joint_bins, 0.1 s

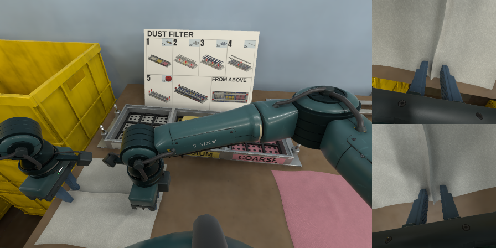R joints 84 -4 -100 98 -97 81 13, 306 109 14, 0 1 -100, 100 1 0, 21. L joints 87 84 -106 132 -103 76 -41, 304 327 14, 1 0 -100, -100 1 -1, 22. Torso joints 271. Base. Head 6 43. Camera 111 8 464, 73 7 -68, 10 -100 0

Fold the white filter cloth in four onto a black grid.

128 128 128 128 129 128 127 49 128 128 128 127 129 128 128 51 128 128 128 128 128 128
